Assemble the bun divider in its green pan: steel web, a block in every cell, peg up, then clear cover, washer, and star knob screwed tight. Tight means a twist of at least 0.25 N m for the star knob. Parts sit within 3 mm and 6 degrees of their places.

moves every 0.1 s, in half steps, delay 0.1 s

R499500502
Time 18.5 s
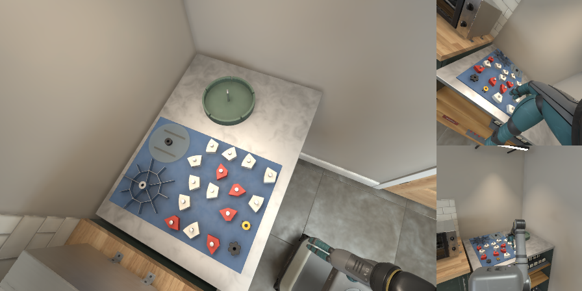C568 R557645231500600500419500559081t513490603i518589604m503589605e603666187

Rm500499500
Ri498500500m500484499
Ri496500500m500463488
Ri496500500m501453468
Ri497500500m502464463
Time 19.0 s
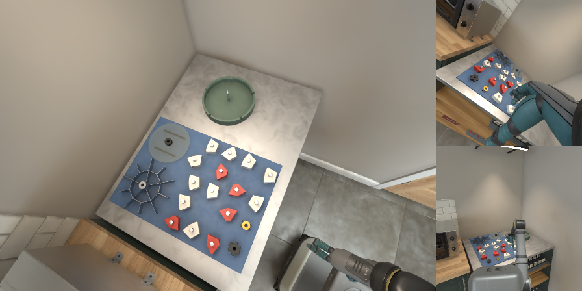C568 R557645231500600500419500559073t513490603i515589604m503562599e603665187

Rm501484473
Rm501496488
Rm500499494
Rm500500496
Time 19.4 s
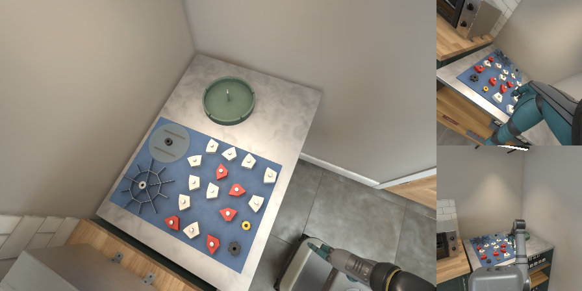C568 R557645231500600500419500559061t513490603i513589604m505537566e603665187

R500498500m500500497e500498500
R500492500e500492500
R499482502e500482500
R499470502e500470500
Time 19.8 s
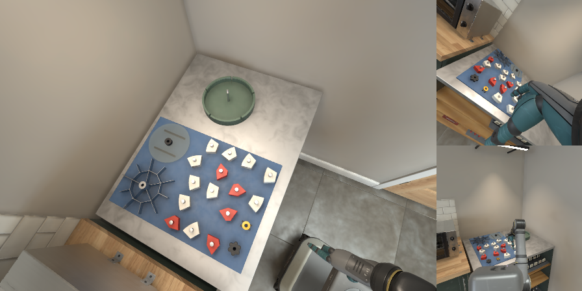C568 R557644231500600500419500559061t513489603i513589604m505537563e603665187

R499460502e500460500
R499450502e495456509
R499442502e482462530
R499432502e478462535
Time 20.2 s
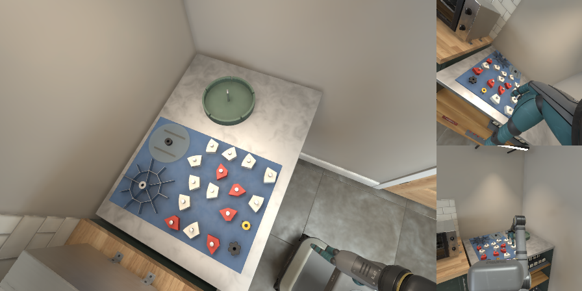C568 R557637231500600500419500559061t513489603i513589604m505537562e603660188

R499434502e483456526
R499434502e494446511
R499436502e499442502
R499434504e502440501
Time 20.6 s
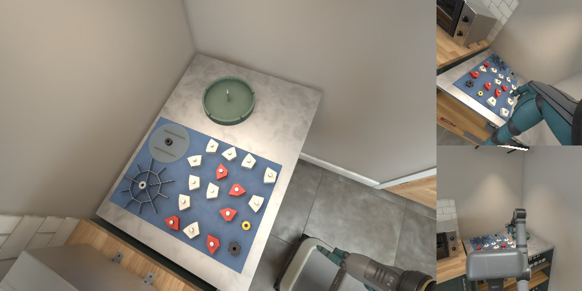C568 R557627231499600501419499559061t513489603i513589604m505537562e600652192

R499436504e500440500
R499436504e500440500
R499436502e500440500
R499436502e500440500
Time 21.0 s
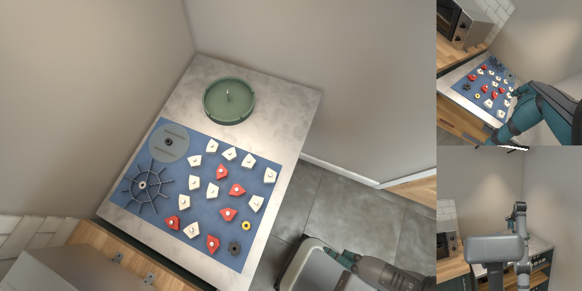C568 R557617231499600501419499559061t513489603i513589604m505537562e600642192

R499436502e500440500
R499436502e500440500
R499436504e500440500
R499436504e501440498
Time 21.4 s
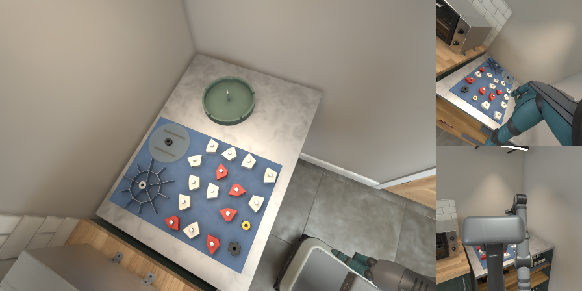C568 R557607231499600501419499559061t513489603i513589604m505537562e600632192

R499436504e500440500
R499438502e500440500
R499438502e500442500
R499436502e500440500
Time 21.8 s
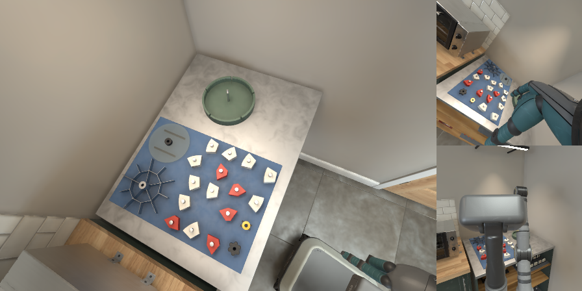C568 R557597231499600501419499559061t513489603i513589604m505537562e600622192

R499436502e501440498
R499436502e501440498
R499438504e500440500
R499438504e500442500
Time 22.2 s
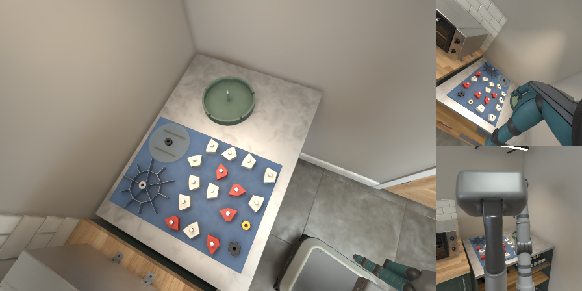C568 R557587231499600501419499559061t513489603i513589604m505537562e600612192

R499438504e500442500
R499436502e500440500
R499440502e501440498
R497446501e516428471
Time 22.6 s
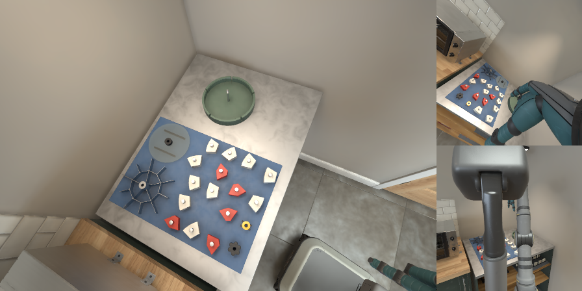C568 R557577231499600501419499559061t513489603i513589604m505537562e600602192

R499456502e523430461
R499468502e521448469
R501480503e511472487
Re503490497
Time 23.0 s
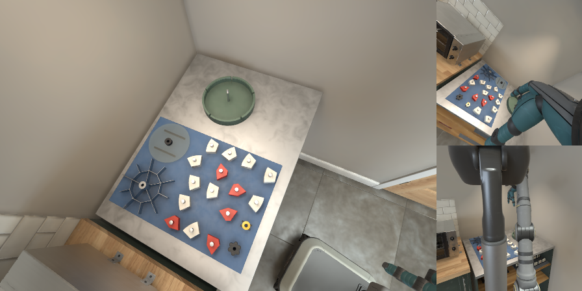C568 R557570231500600500419500559061t513489603i513589604m505537562e603591188

hold
hold
hold
hold
B505498502
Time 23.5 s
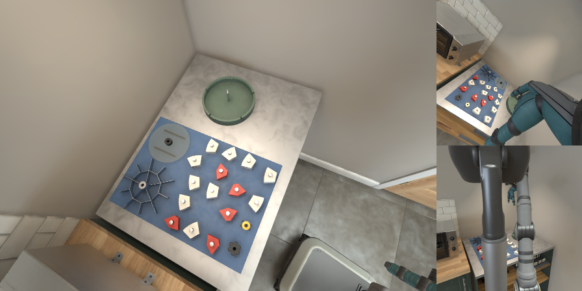C568 R557569231500600500419500559061t513489603i513589604m505537562e603590187

B513493505
B524487509
R497502510 B535481513
B544477516
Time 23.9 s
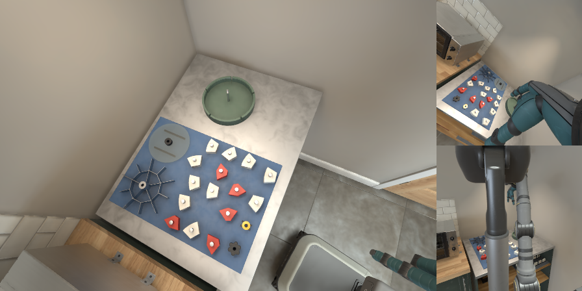C568 R552569236500600500418500557061t513489603i513589604m505537562e601590192

B551473519
B556471521
B560469522
B562469522
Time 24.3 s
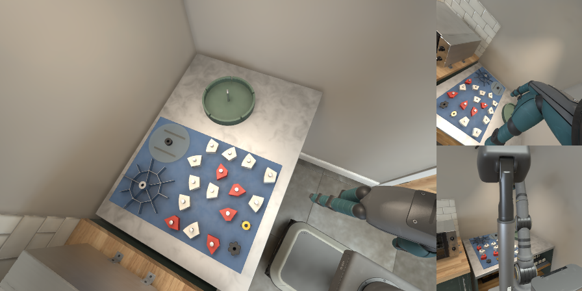C568 R537569253500600500415500553061t513489603i513589604m505537562e589590211

B561469523
B558470522
B553472520
B547476517
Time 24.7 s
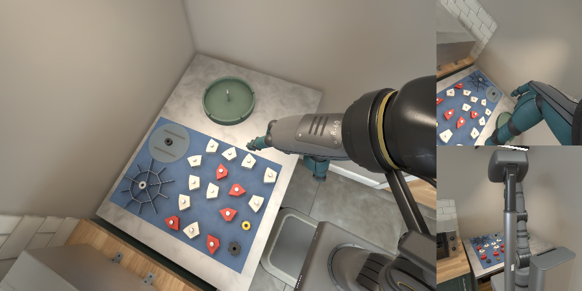C568 R519569272500600500412500547061t513489603i513589604m505537562e573590233

B538480514
B529485510
B518490507
hold
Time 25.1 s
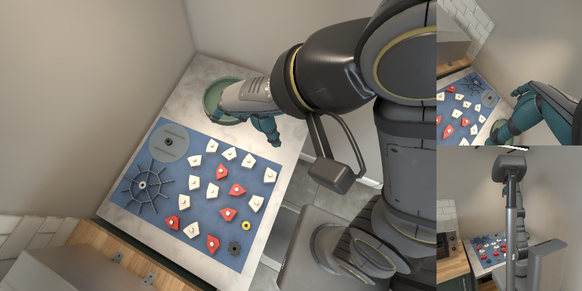C568 R507569283500600500410500544061t513489603i513589604m505537562e562590247

hold
hold
hold
hold
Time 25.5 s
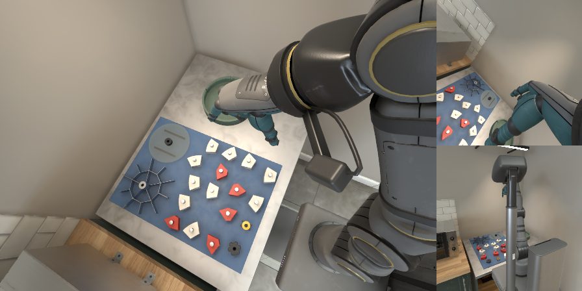C568 R507569283500600500410500544061t513489603i513589604m505537562e560590248

hold
hold
R499500502
R492504506498504499500
R477512518495512503500
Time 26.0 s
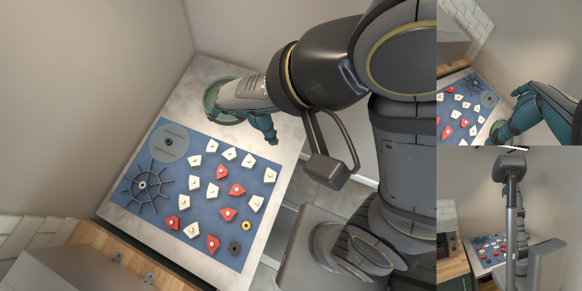C568 R506569283500600500410500544061t513489603i513589604m505537562e560590248

R453526533491526503500
R428544552487540506500
R402564569485556508500
R379584580484566511500
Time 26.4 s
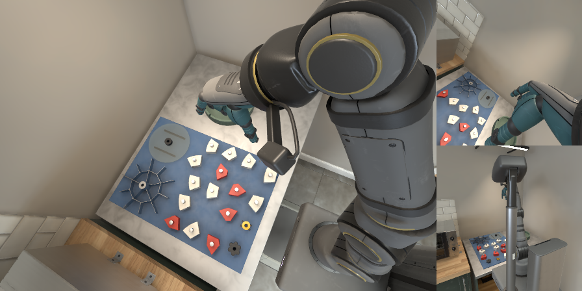C568 R499574288498600495418501557061t513489603i513589604m505537562e557591250

R359606589484576516500
R344628592489580520500
R332646588496582524500e434538508
R326662575501578530500e429544504
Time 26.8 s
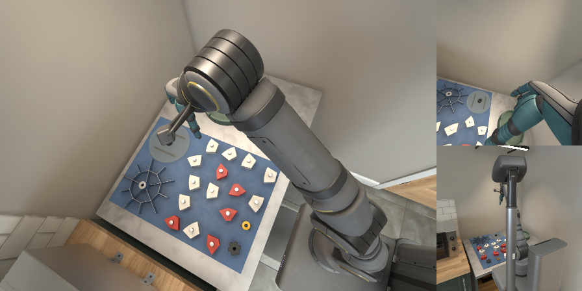C568 R476592302486598489448502586061t513489603i513589604m505537562e548596252

R321674557505570535500e429550498
R322684534510560541500e425556490
R329690509511548544500e428560483
R337692482510534547500e432562478
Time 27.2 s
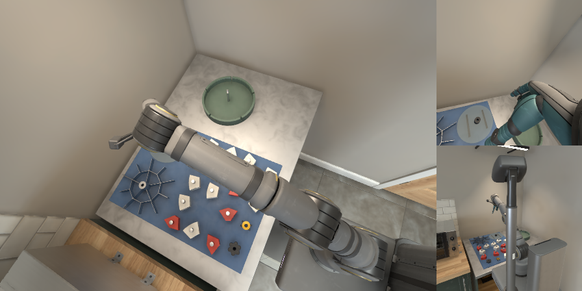C568 R447620312466594501486494599061t513489603i513589604m505537562e536604253

R352690458506520546500e437562475
R369686436498508544500e444562471
R391676422493498540500e452556472
R414660415488494536500e461550472
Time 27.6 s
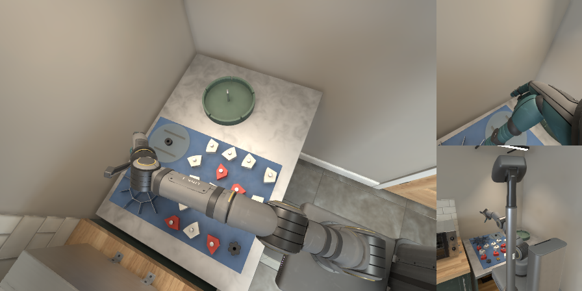C568 R422650305445583508500490600061t513489603i513589604m505537562e525615249

R435640416486492529500e470544475
R453614426484490522500
R470584444487492515500
R485552463
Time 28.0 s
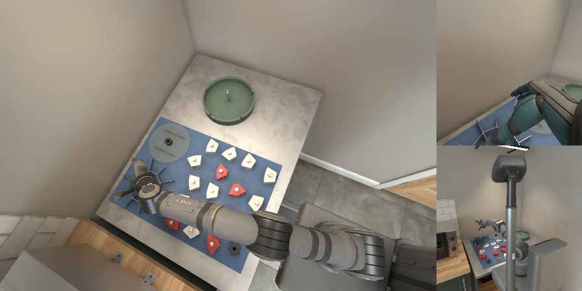C568 R411672292433574500497497600061t513489603i513589604m505537562e519623245

hold
R498508493
hold
hold
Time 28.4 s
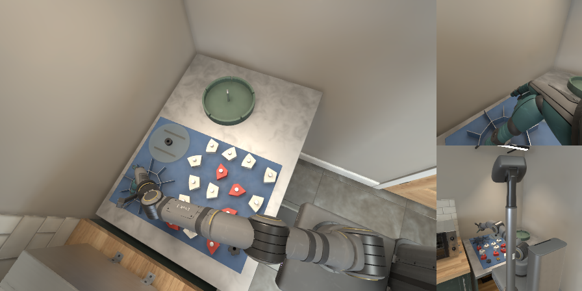C568 R409677288431572497495500600061t513489603i513589604m505537562e518625243

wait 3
R501498503
hold
R503498503
hold
R501498503
hold
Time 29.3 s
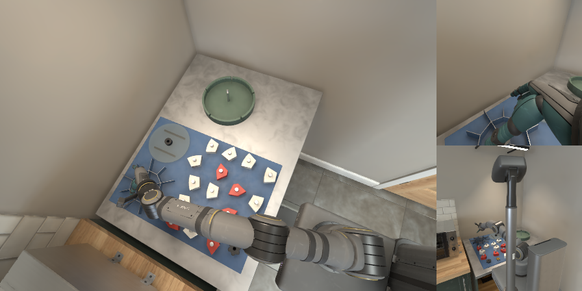C568 R409677289431572497495500600061t513489603i513589604m505537562e518625244

hold
R502526501t500504501i500497501
R502554501499498502500t500509501i500491501
R500578500t500511501i500489501
R500582500t500513500i500488500
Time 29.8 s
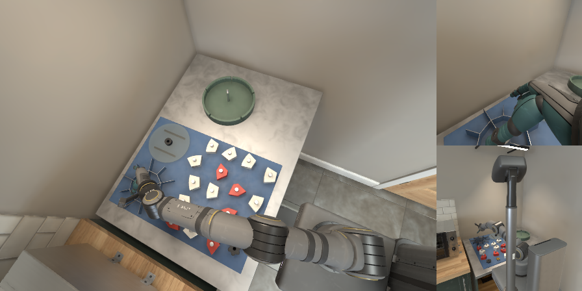C568 R409680289431572497495500600055t513493604i513585605m505537562e517626243

R500566500t500512500i500488500
R502544501t500504500i500495500
R502526501t501515499i501484499m500500498
R502516501t500503500i500497500m501500500
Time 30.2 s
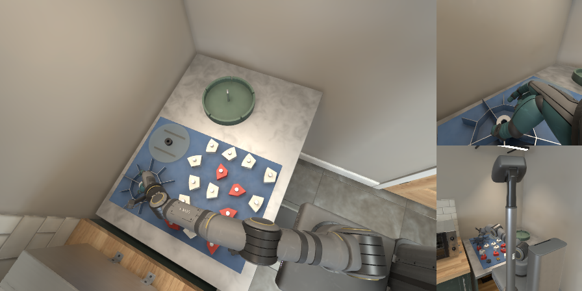C568 R409692288430572496494500600034t513507605i513571605m505537562e515632242

Rt500514499i500487499m500500499
R502506501t499497500i499505500m500500501
hold
hold
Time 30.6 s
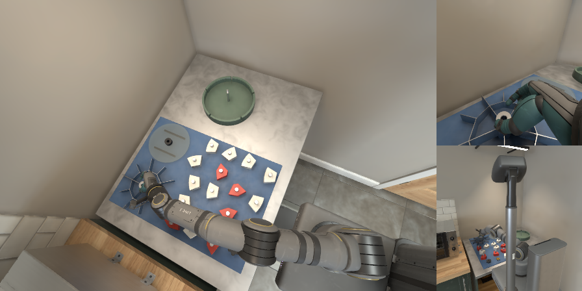C568 R409694288430572496494500600020t513517604i513561605m505537562e515633241

R499500502
hold
hold
hold
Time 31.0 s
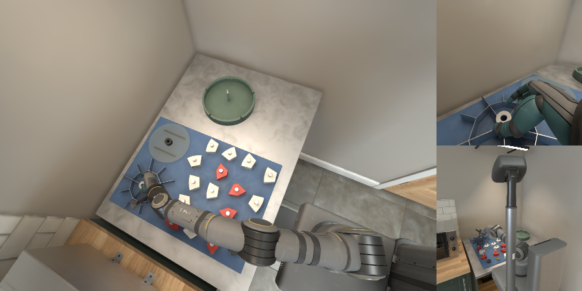C568 R409695288430572496494500600029t512511604i513568605m505537562e514634241

R503516499498500499500
R503532497t500504500i500497500
R503540497t500506500i500495500
R501534496i500495500
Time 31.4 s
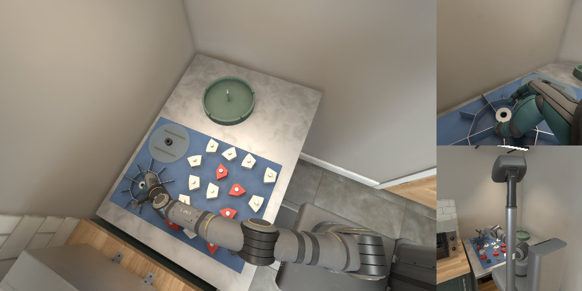C568 R409698288431572496494501600027t512512604i513567605m505537562e514635241

R500520500t500505500i500495500
R502510501t500504500i500496500
Rt500504500i500496500
R502500501t500504500i500496500
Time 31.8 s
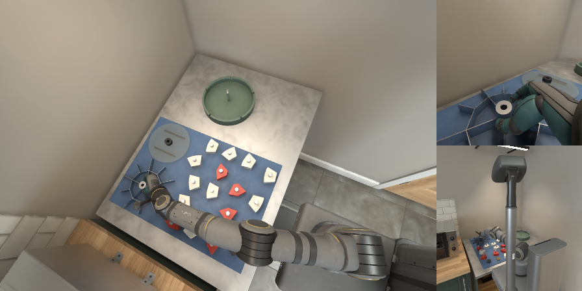C568 R409701288431572496494501600018t512518604i513561605m505537562e513637241

Rt500504500i500496500
Rt500499500i500496500
Rt500504499
Rt501511497i501490497m500500498
Rt502519495i503484495m500500497
Rt502519495i503483495
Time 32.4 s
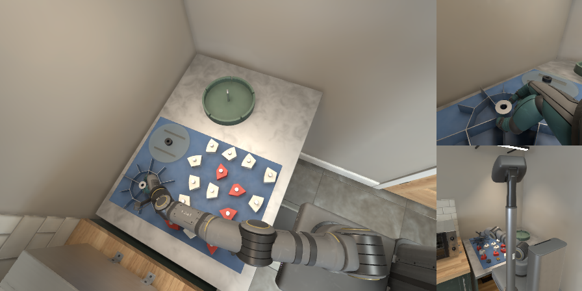C568 R410701288431572496494501600014t513520604i513558605m505537561e513637240

Rt502519495m500500497
Ri502483495
R499490502m500500497
R499476502
R503452505
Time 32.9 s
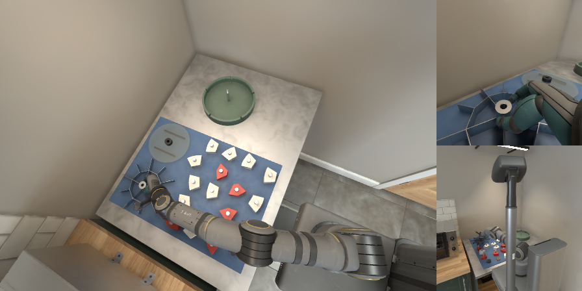C568 R410701288431572496495501600013t513521604i513558605m505537557e513637240

R508422509i502482494m500500498
R527406528
R551410555e535414522
R574428581t506517495m500500498e539416528
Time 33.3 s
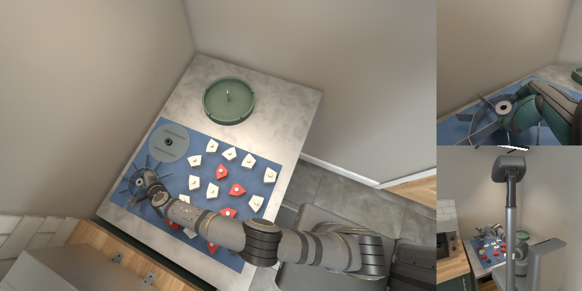C568 R411690290431572496494501600013t510522604i512558605m505537555e515631241

R590450597e543426531
R596468605500502500500e540440532
R599476608e539450534
R600480611e539458542
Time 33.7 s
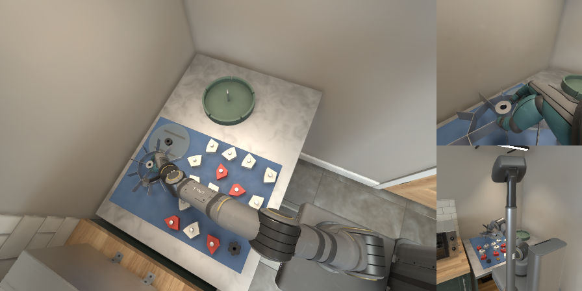C568 R425683305431572496495501600013t512522604i512557605m505537553e522618246

R601480609e543462550
R601480609e550466561
R599480608
R599480608
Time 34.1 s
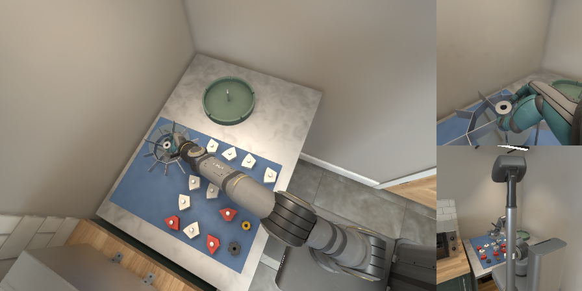C568 R441680323431572496495501600013t512522604i512557605m505537553e529612253

R599480608
R599480608
R597480608
R597478608e622518610
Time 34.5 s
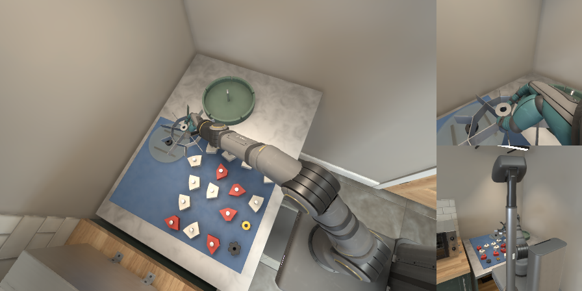C568 R456678341431572496495501600013t512522604i512557605m505537553e540609267

R599476608e629534606
R600474611499502502500e628552597
R600472611e619564581
R601474609e604572568
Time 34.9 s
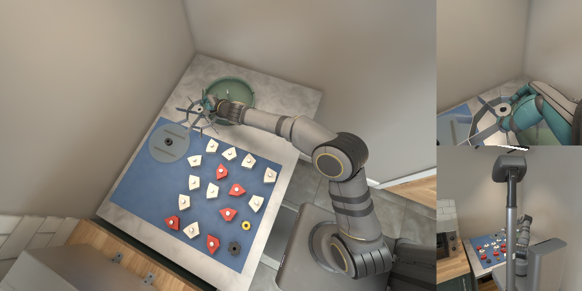C568 R472676359431573496496501600013t513522604i512557605m505537553e559613284

R600474606e585576555
R593478600t502518495m500501499e563578544
R582480590
R569488573
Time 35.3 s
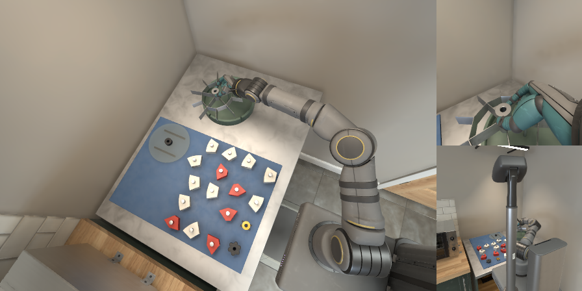C568 R488673377431572496496501600013t512522604i512557605m505537553e574625294

R553494557
R536502537
R519508519
R508510507
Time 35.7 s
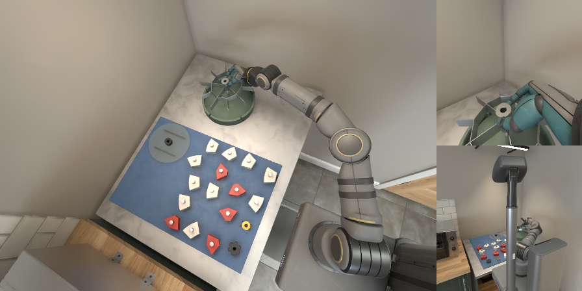C568 R496672386430572496496501600013t511522604i512557605m505538552e577634297

R502510501
R501508498
R501504498t505518495
R501500498
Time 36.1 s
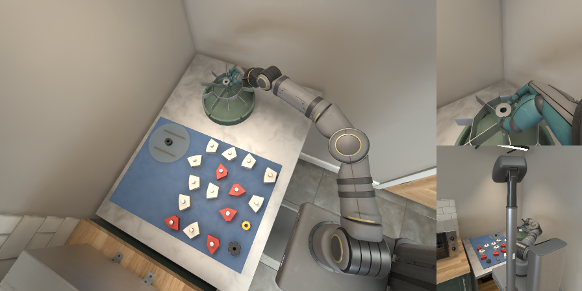C568 R497675386430572496496501600013t511522604i512557605m505538552e577636298

hold
hold
hold
hold
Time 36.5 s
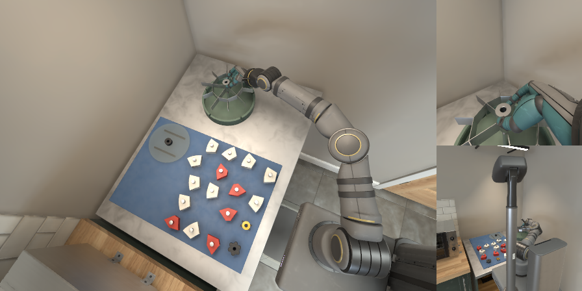C568 R497675387430572496496501600013t512522604i512557605m505538552e577636298

R499496497
R499494496
hold
hold
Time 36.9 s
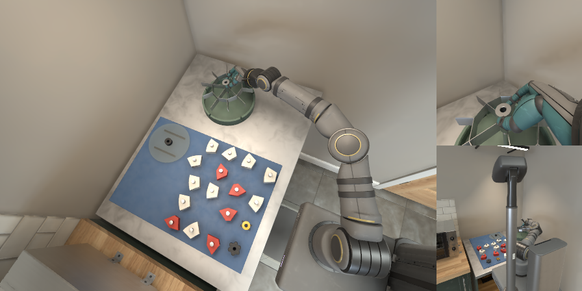C568 R496675386430572496496501600013t512522604i512557605m505538552e577636298

hold
R501496498500502500500
R497496495500510500500
R496494492500518500500
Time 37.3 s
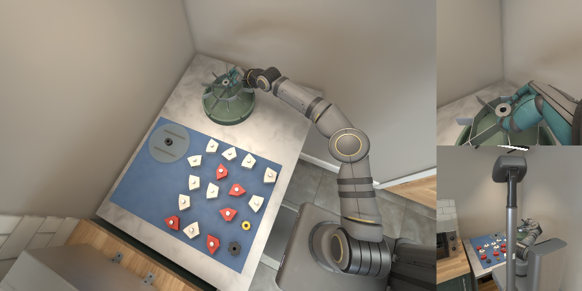C568 R496675386430572497497501600013t512522604i512557605m505538552e577636298

R497494491500524500500
R497494491500526500500
R500498494
R501502496500510500500
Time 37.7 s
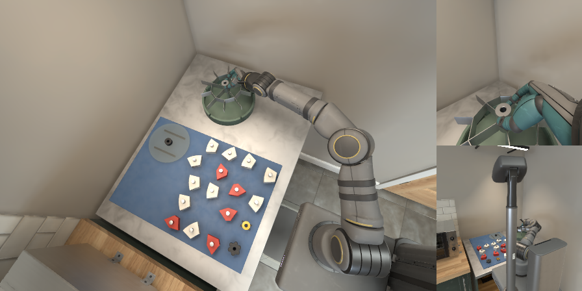C568 R496675385431572506509501600013t512522604i512557605m505538552e575629295

R503508499
R503510499499502502500
R504510499501502509500
R507510498501500515500
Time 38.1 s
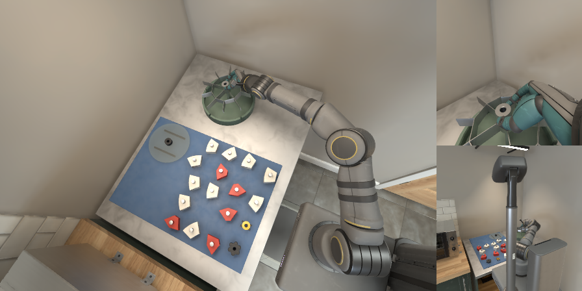C568 R496677385430571507512502599013t512522604i512557605m505538552e573627294

R509510497502500520500
R509510497501500517500
R507510498
R503510499
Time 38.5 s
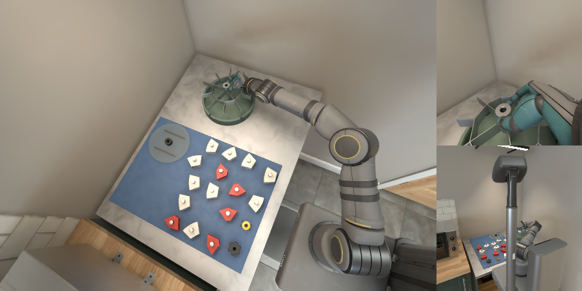C568 R497679385424564508512502599013t512522604i512557605m505538552e576627295

R501512498
R501512498
R501514498
R500494500
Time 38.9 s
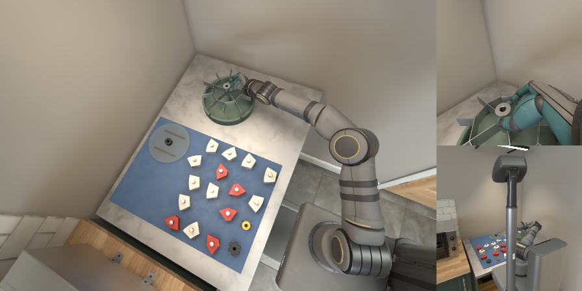C568 R497681385423563508512502599013t513522604i513557605m505538552e576628295

R498492499
hold
hold
hold
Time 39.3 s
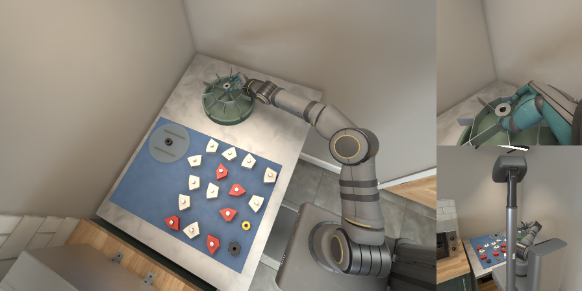C568 R497681385423564508512502599013t513522604i512557605m505538552e576628295

hold
R501498498
R501500498501498503500
R500504500503496505500
R500508500
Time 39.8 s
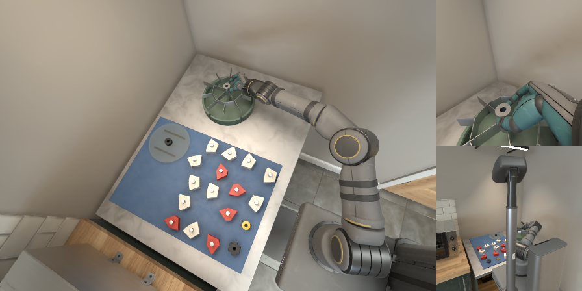C568 R497681385423563508512502599013t512522604i512557605m505538552e576628295

R500512500
R500516500
R498520499
R498496499
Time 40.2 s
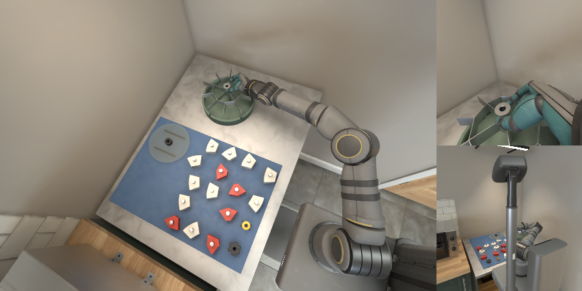C568 R497681385421561508511501599013t514521605i513557605m505538552e578630296

hold
Rt499518494i502484495
hold
hold
